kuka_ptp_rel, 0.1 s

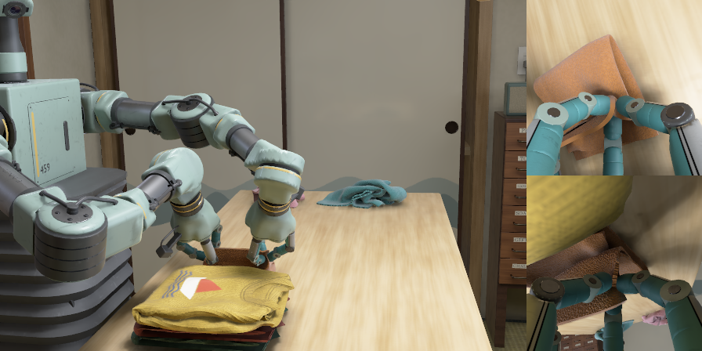R joints 68 34 -75 121 -127 80 116, 418 -1 881, 5 55 -84, -58 70 42, 4, tips 0 -11 143, 7 6 143, -9 4 144. L joints 92 -18 -122 35 -123 135 4, 531 17 881, -23 52 -82, 97 14 -18, 6, tips 0 10 145, 10 -5 144, -9 -7 144. Torso joints 328. Base. Camera 767 -1168 1290, -19 96 -20, 98 19 -3

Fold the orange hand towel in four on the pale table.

R: PTP_REL {A1 0.65, A2 -0.10, A3 -0.44, A4 0.32, A5 -0.44, A6 0.88, A7 0.25}
R: GRIP(7.9)
L: PTP_REL {A1 0.19, A2 0.71, A3 1.22, A4 1.24, A5 0.18, A6 -0.96, A7 1.61}
L: GRIP(0.0)
